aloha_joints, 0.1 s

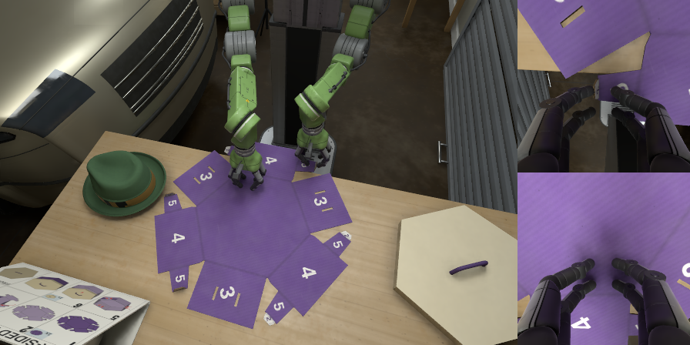R joints -18 5 48 42 143 109 -107, 559 -47 20, 10 0 -100, 0 -100 0, 24, tips 19 -20 146, 18 20 147, -18 20 147, -18 -20 147. L joints -14 -21 48 78 125 134 -127, 422 140 19, 0 10 -100, 0 -100 -10, 23, tips 18 17 146, 18 -21 146, -18 -20 147, -18 20 147. Torso joints 754. Base. Camera 1042 181 868, -52 -20 -83, -27 96 -6
[-0.240, -0.366, 0.832, 1.354, 2.176, 2.334, -2.221, 0.18, 0.018, 0.017, 0.146, 0.018, -0.021, 0.146, -0.018, -0.020, 0.147, -0.018, 0.020, 0.147, -0.320, 0.093, 0.830, 0.735, 2.497, 1.902, -1.865, 0.19, 0.019, -0.020, 0.146, 0.018, 0.020, 0.147, -0.018, 0.020, 0.147, -0.018, -0.020, 0.147, 0.754, 0.000, 0.000, 0.000]

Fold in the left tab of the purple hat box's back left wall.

[-0.290, -0.347, 0.829, 1.329, 2.136, 2.346, -2.187, 0.18, 0.018, 0.024, 0.148, 0.018, -0.016, 0.145, -0.018, -0.020, 0.147, -0.018, 0.021, 0.147, -0.319, 0.091, 0.819, 0.738, 2.507, 1.885, -1.854, 0.19, 0.019, -0.020, 0.146, 0.018, 0.020, 0.147, -0.018, 0.019, 0.147, -0.018, -0.021, 0.148, 0.753, 0.000, 0.000, 0.000]
